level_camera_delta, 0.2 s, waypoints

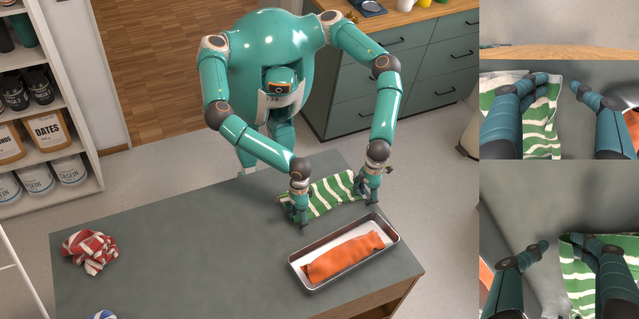R 186 1220 784, 5 99 -14, -32 15 93, 32, tips 0 -25 145, 12 25 146, -12 24 147. L 431 1223 883, 1 100 -4, 32 -4 -95, 33, tips 0 25 146, 12 -24 147, -12 -26 147. Base. Camera 2101, -1 76 66, 100 1 0

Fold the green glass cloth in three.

R501502498499500500500t500500500i500499500m500500501 L501501499500500500499t500501500i500500500m500503500 B500500500
